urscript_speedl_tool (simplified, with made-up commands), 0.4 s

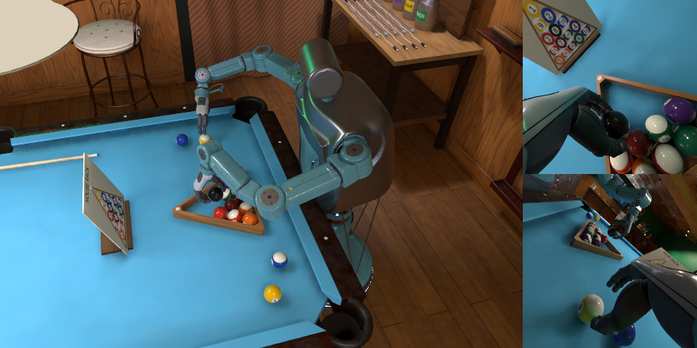R -239 1218 1593, 0 98 -18, -7 -18 -98, 63, tips 15 8 124, 21 86 125, 4 85 125. L -160 1198 1166, 48 87 13, 84 -49 23, 51, tips 15 -13 124, 21 -79 125, 4 -78 125. Base. Camera 2063, 1 68 73, 100 -1 0

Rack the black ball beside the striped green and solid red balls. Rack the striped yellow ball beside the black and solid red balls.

right: speedl(in_tool([0.000, 0.000, 0.000, 0.00, 0.00, 0.00]), a=5)
right: rq_move(88)
right: set_thumb([0.000, 0.000, 0.000])
right: set_index([0.000, 0.000, 0.000])
right: set_middle([0.000, 0.000, 0.000])
left: speedl(in_tool([0.057, -0.007, 0.040, -0.01, -0.01, 0.00]), a=5)
left: rq_move(158)
left: set_thumb([0.000, 0.000, 0.000])
left: set_index([0.000, 0.000, 0.000])
left: set_middle([0.000, 0.000, 0.000])
set_base([0.000, 0.000, 0.000])
